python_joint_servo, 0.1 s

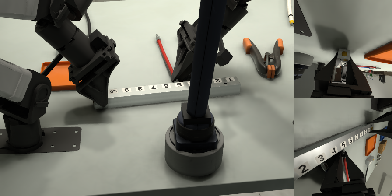R joints 42 9 133 10 57 43, 222 7 20, -8 67 -74, -10 73 68, 12. L joints 33 -45 160 38 62 -43, 166 166 17, 8 -62 -78, 99 12 1, 30. Camera -638 103 578, 82 -3 -58, -4 -100 -1
right.servo_j([0.736, 0.153, 2.320, 0.175, 0.988, 0.753])
right.gripper.move(0.012)
left.servo_j([0.584, -0.792, 2.789, 0.662, 1.083, -0.744])
left.gripper.move(0.030)

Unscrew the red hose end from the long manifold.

right.servo_j([0.781, 0.160, 2.216, 0.353, 1.113, 0.747])
right.gripper.move(0.025)
left.gripper.move(0.020)
